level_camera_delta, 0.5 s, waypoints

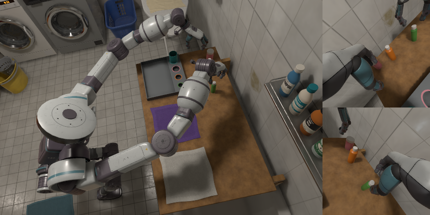R 199 1127 837, 2 100 -1, 78 -1 63, 52, tips 22 22 153, 30 94 154, 6 94 154. L 102 1129 1116, -1 100 -1, -99 -1 17, 75, tips 21 -10 153, 30 -106 154, 5 -106 155. Base. Camera 1268, -10 86 50, 99 12 0

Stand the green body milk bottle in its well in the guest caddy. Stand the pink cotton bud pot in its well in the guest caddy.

R500504500500500500499t500500501m500500500 L603528506501489500501t500499500i500501500m500501500 B500500500
